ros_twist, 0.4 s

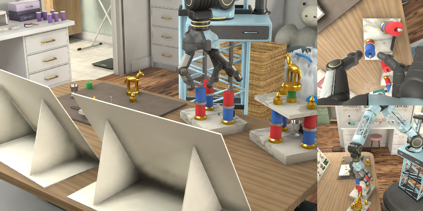R 721 -41 151, 0 1 -100, -42 91 1, 41, tips 0 -34 176, 30 121 160, 0 31 178, -30 121 160. Camera 2351 1 659, -94 -10 -34, -10 99 -2

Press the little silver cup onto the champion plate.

twist: {linear: {x: -0.025, y: -0.048, z: 0.079}, angular: {x: 0.00, y: 0.00, z: 0.00}}
gripper: {position: 0.042}
thumb: {thumb_x: 0.000, thumb_y: 0.000, thumb_z: 0.000}
index: {index_x: 0.000, index_y: 0.003, index_z: -0.002}
middle: {middle_x: 0.000, middle_y: 0.002, middle_z: 0.003}
ring: {ring_x: 0.000, ring_y: 0.002, ring_z: -0.002}
